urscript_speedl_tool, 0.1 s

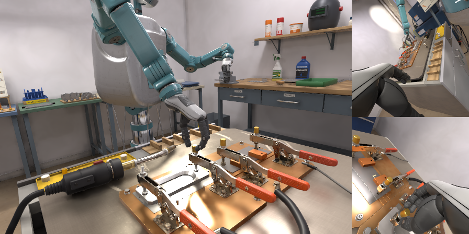R 36 217 553, -1 100 -1, 74 0 -68, 21, tips 15 29 124, 24 65 126, 6 65 125. L 286 116 1279, -3 98 -17, 16 18 97, 96, tips 15 12 123, 21 -106 124, 4 -106 125. Base. Camera 1119, -1 24 97, 100 6 0

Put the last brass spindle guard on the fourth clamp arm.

speedl(in_tool([-0.069, -0.124, -0.074, -0.01, 0.00, -0.34]), a=5) # right
rq_move(196) # right
set_thumb([0.000, 0.000, 0.000]) # right
set_index([0.000, 0.000, 0.000]) # right
set_middle([0.000, 0.000, 0.000]) # right
speedl(in_tool([0.000, 0.000, 0.000, 0.00, 0.00, 0.00]), a=5) # left
rq_move(0) # left
set_thumb([0.000, 0.000, 0.000]) # left
set_index([0.000, 0.000, 0.000]) # left
set_middle([0.000, 0.000, 0.000]) # left
set_base([0.000, 0.000, 0.00])
